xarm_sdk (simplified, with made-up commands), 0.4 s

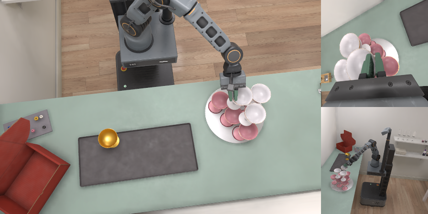R 483 374 256, 70 11 -71, -7 -97 -23, 9. Base. Camera 741 38 1165, -26 3 -96, 11 99 0
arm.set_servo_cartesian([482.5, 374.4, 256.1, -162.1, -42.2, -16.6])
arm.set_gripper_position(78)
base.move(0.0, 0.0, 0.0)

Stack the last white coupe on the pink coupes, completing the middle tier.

arm.set_servo_cartesian([480.6, 373.2, 243.9, -162.1, -42.2, -16.1])
arm.set_gripper_position(0)
